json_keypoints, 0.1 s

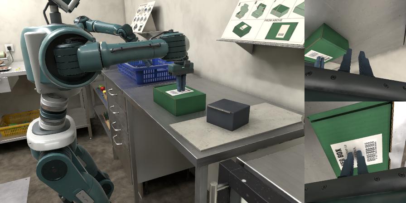R 527 -25 91, 1 1 -100, -100 -4 -1, 10. L 468 220 181, 52 -20 -83, 67 70 25, 18. Base. Camera 3 -959 402, 35 88 -33, 92 -39 -4
{"right": {"points": [525.9, -26.2, 211.5, 541.9, -24.8, 91.6, 512.0, -26.0, 91.4]}, "left": {"points": [405.6, 243.7, 281.1, 480.8, 232.9, 186.2, 454.9, 206.2, 176.5]}, "base": [0.0, 0.0, 0.000]}

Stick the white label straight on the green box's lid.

{"right": {"points": [526.5, -25.8, 203.4, 541.4, -24.1, 83.4, 511.4, -25.4, 83.4]}, "left": {"points": [406.5, 243.8, 280.8, 481.6, 232.9, 185.8, 455.7, 206.2, 176.2]}}
